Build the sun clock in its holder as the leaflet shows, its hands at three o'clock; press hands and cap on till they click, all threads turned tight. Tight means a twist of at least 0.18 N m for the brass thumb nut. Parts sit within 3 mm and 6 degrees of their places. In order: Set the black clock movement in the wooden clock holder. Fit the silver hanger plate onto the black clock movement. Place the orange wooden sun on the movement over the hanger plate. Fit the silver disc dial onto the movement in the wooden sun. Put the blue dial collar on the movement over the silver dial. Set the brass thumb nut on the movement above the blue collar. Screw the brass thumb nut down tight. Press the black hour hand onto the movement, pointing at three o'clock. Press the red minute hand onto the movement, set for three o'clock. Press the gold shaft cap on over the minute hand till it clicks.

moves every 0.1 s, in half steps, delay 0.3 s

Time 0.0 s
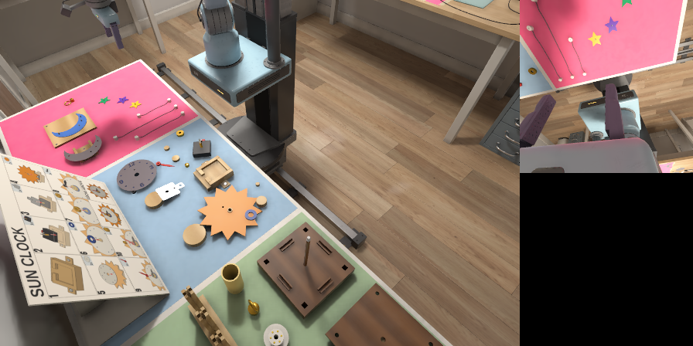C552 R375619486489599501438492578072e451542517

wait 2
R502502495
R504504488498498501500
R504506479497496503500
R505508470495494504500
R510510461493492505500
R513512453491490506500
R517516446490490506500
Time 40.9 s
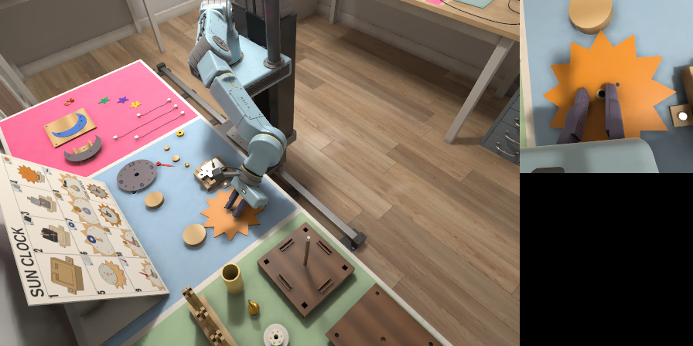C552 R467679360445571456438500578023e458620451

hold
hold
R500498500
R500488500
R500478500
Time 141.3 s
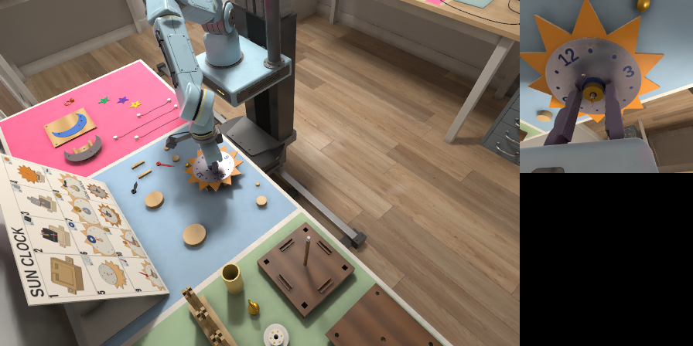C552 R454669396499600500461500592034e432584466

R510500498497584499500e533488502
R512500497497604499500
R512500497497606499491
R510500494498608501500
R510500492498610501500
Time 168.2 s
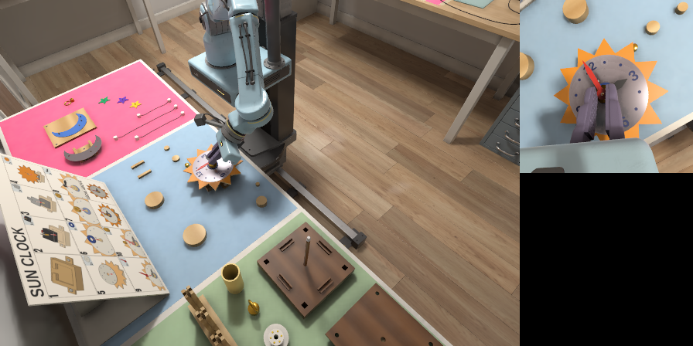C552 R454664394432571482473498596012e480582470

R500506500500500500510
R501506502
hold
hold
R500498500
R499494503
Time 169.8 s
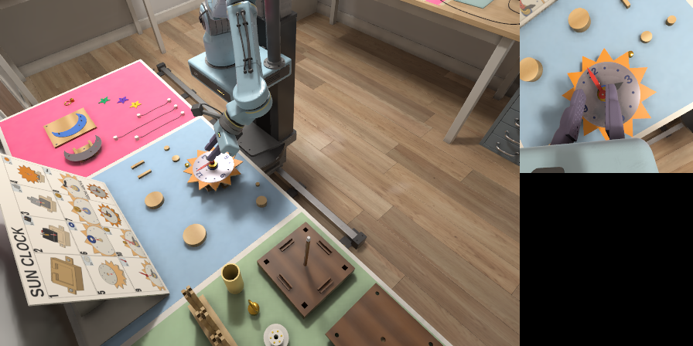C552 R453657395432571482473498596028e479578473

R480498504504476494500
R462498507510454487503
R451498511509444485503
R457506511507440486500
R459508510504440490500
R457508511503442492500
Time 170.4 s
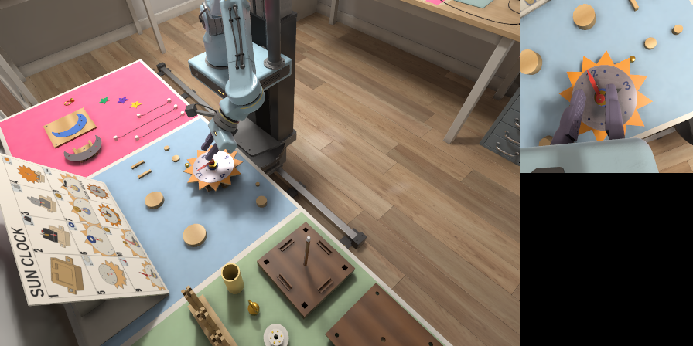C552 R448657396442576471452496588031e469570477

R454510510500442494500
R459510510498444494500
R467512509497456497500
R478510505496470500500
R487512505497476499500
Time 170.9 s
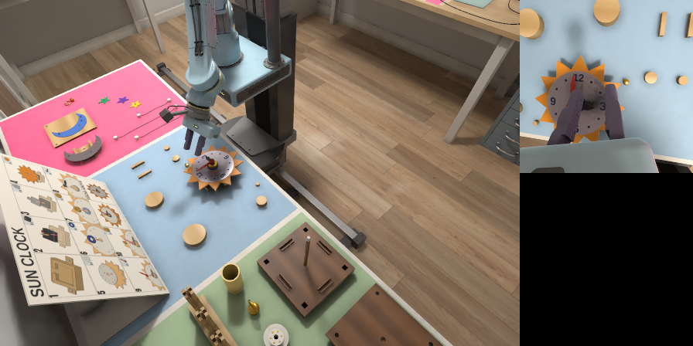C552 R436660399473581447411500545031e453561484

R485508506497478499500
R484506504496476500500
R478512505494466500500e494512485
R467522509490456502500e466516479
R460534512486454503500
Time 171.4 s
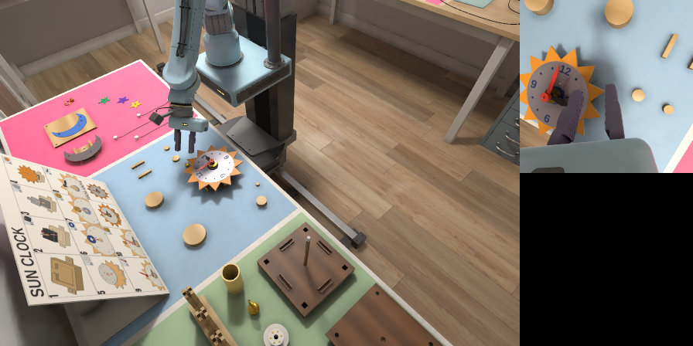C552 R431662401488579440402502521031e462563482

R465546510484456502500
R477538507488468503500
R490516502494486500500
hold
hold
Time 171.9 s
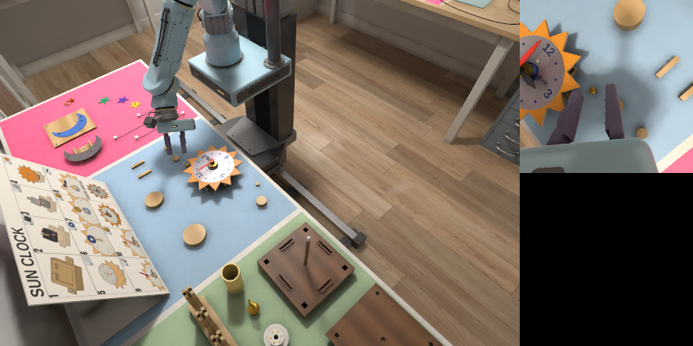C552 R422670403510572431401500486031e452570474

hold
hold
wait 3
R521512494502500499495
R539522489502500499491
R540526488
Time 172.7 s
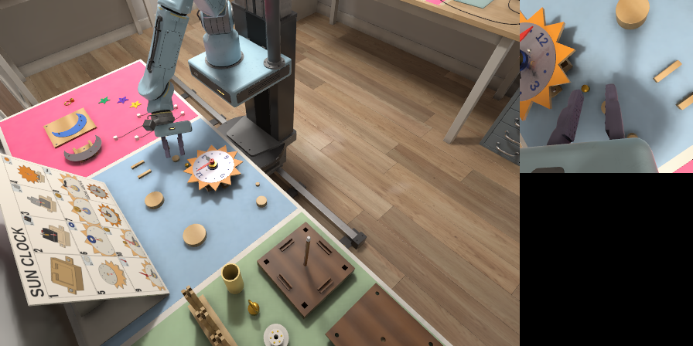C552 R422671403512571430402500482031e452571474

R531524492
R520522496
R509518501
R501510502
hold
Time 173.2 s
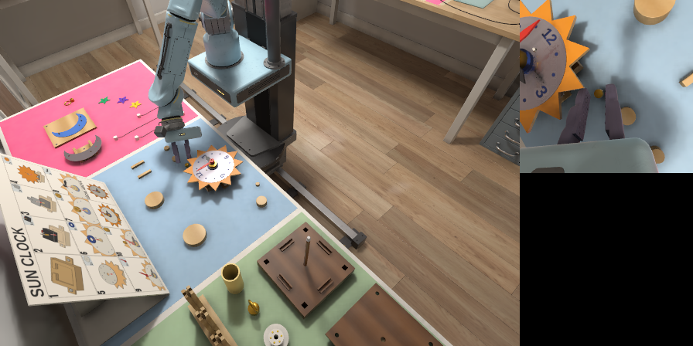C552 R430677401513571431402500482022e457575471

hold
R500500500499500498478
hold
R500500500500500500500
hold
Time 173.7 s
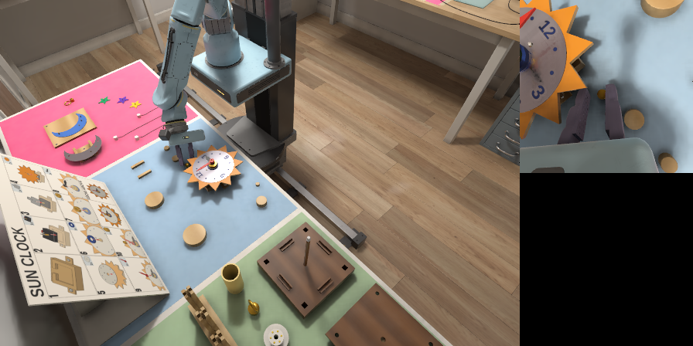C552 R431679401513571431402501482021e457576470

hold
hold
hold
R500492500
R498484501
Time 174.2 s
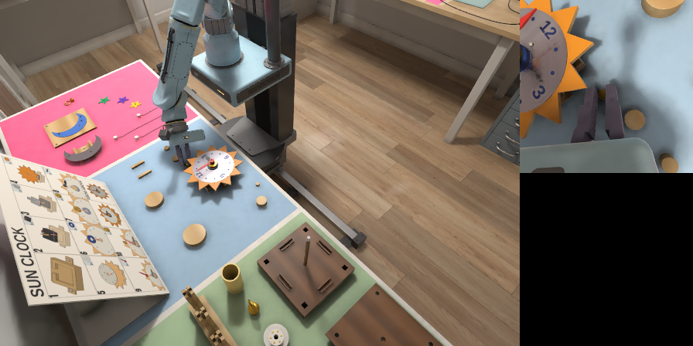C552 R431679401513571431402501482011e457576470

R489480504
R477480507
R470482512
R468484513
R480490508
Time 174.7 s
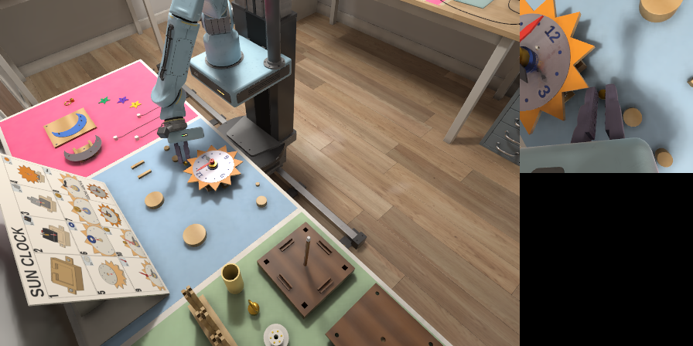C552 R428675402513571431402501482011e455573472

R493498503
hold
hold
R533470491
R568442481500502500500
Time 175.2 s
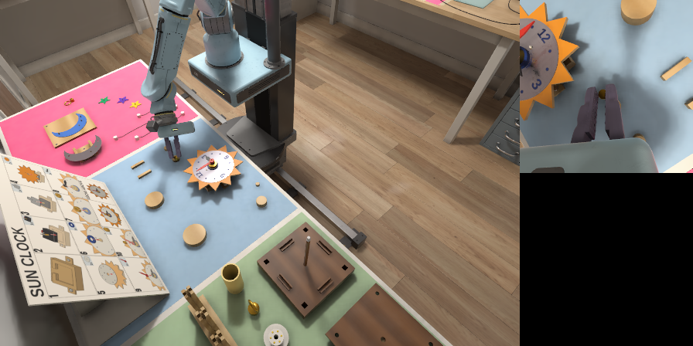C552 R424673403513571431402501482011e452571474

R588436477
R589452475500504500500
R593468473
R586482478500502500500
R550494486
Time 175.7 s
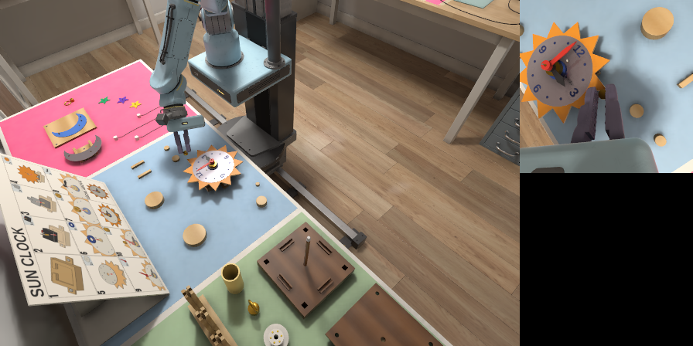C552 R438662400512571431401501483011e461564482

R517498495
hold
hold
R503502490
R506506483
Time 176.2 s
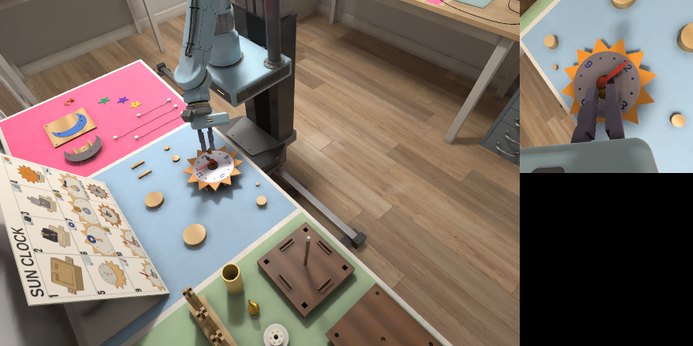C552 R453659396511571431401501485011e467563483

R508508477
R507506480
R504504488
hold
R500500500
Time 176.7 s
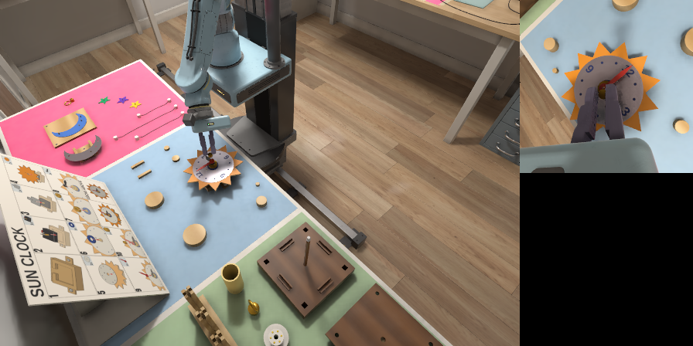C552 R454660392511571431401501485011e467566481

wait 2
R501504502
R501508502
R500510500
R500510500
R500508500
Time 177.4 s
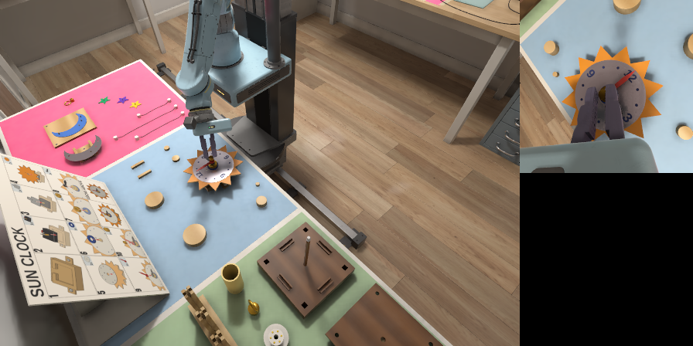C552 R454661391511571431401501485011e468566480

hold
hold
R500504500
R502502499
R502500499
hold
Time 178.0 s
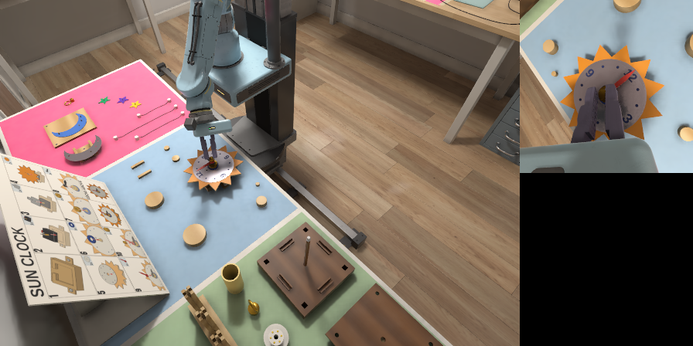C552 R454662391512571430401501485011e468567480

R500504500
R500508500
hold
hold
R500504500
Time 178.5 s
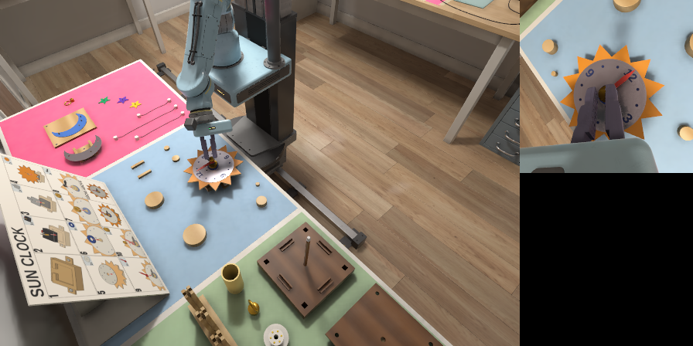C552 R454662391511571430401501485011e468567480

R502502499
R502500499
R502498499
hold
R499500498
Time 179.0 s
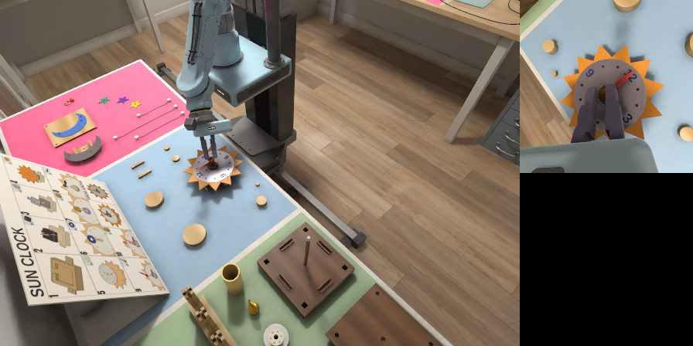C552 R454662391511571431401501485011e468567480

hold
R500502500
hold
R502502499
hold
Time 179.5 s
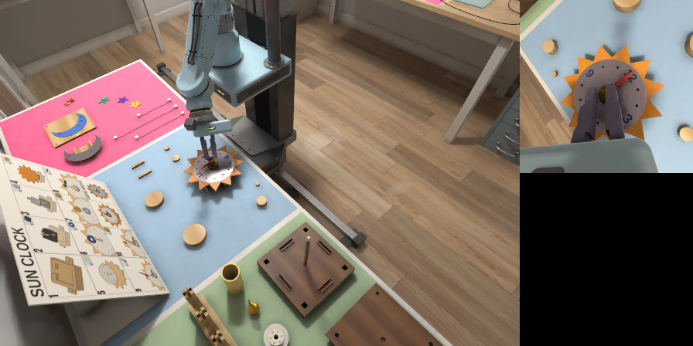C552 R454662391511571431401501485011e468567480

R503502501
hold
R500502500
R500504500
R502508499
hold
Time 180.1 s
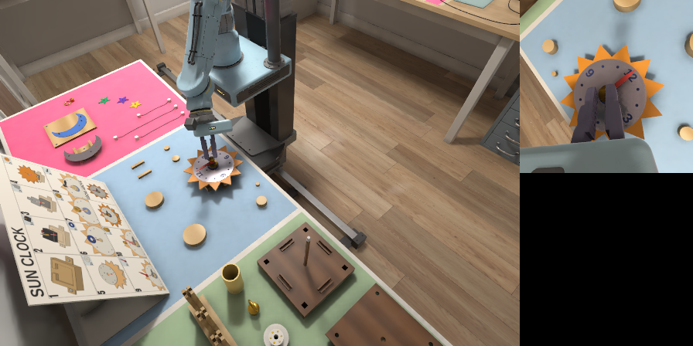C552 R454662391511571430401501485011e468567480

hold
R502504499
R501500497
R499498498
hold
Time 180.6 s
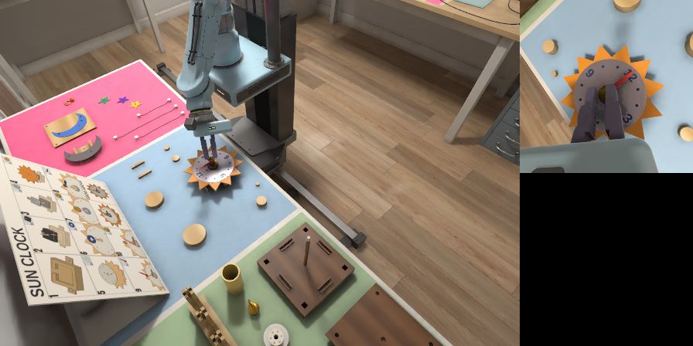C552 R454662391511571430401501485011e468567480

hold
R499500498
R499502498
hold
hold
R502502499
